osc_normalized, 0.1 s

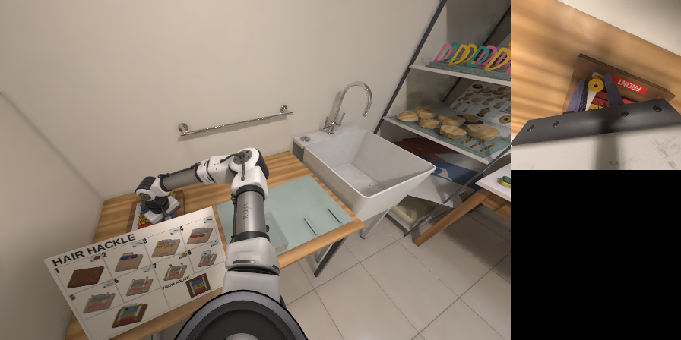R 697 263 825, 0 0 -100, -71 71 0, 31. Base. Camera 253 -15 1474, 74 -14 -66, -18 -98 0

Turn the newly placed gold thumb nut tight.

[0.000, 0.000, 0.000, 0.000, 0.000, 0.000, 1.00, 0.000, 0.000, 0.000]
